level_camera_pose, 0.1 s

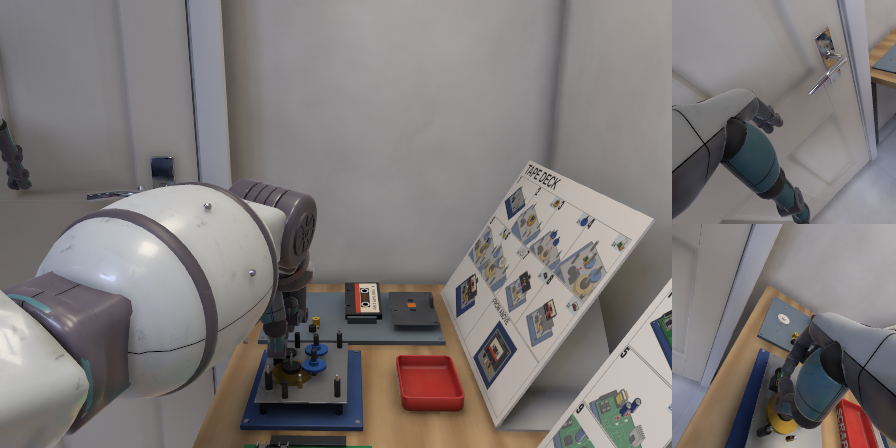R -74 360 683, 1 100 7, 15 -7 99, 0, tips 24 43 133, 27 69 135, 9 55 78. L -551 162 826, 0 100 0, -31 0 -95, 119, tips 21 13 152, 30 -130 154, 6 -130 154. Camera 1215, 0 26 96, 100 1 0
R482590421501600507515493599000t500500500i500500500m500500500 L362541456500600500469500405119t500500500i500500500m500500500

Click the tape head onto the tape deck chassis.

R482589421501600507515493599000t501506498i501493497m500499501 L363540457500600500469500405119
